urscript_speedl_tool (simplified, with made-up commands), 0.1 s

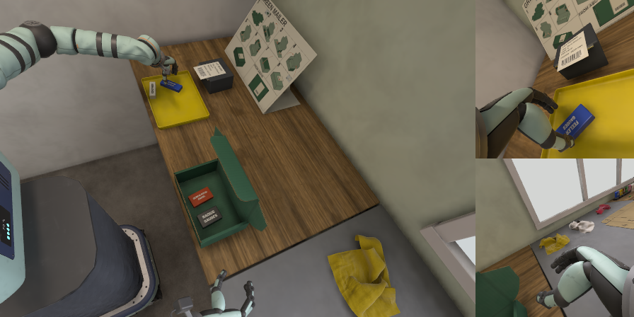R 79 587 45, 26 47 84, 91 16 -37, 47, tips 13 10 104, 18 69 106, 3 69 105. L -174 722 795, 0 100 0, -40 0 -92, 52, tips 13 -7 105, 17 -72 106, 4 -72 106. Base. Camera 1557, 12 85 51, 99 -14 0

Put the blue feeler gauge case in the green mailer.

right: speedl(in_tool([0.000, 0.000, 0.000, 0.00, 0.00, 0.00]), a=5)
right: rq_move(107)
right: set_thumb([0.000, 0.000, 0.000])
right: set_index([0.000, 0.000, 0.000])
right: set_middle([0.000, 0.000, 0.000])
left: speedl(in_tool([0.000, 0.002, 0.076, 0.00, 0.00, 0.00]), a=5)
left: rq_move(106)
left: set_thumb([0.000, 0.057, 0.000])
left: set_index([0.010, -0.040, 0.000])
left: set_middle([0.000, -0.019, 0.000])
set_base([0.000, 0.000, 0.00])
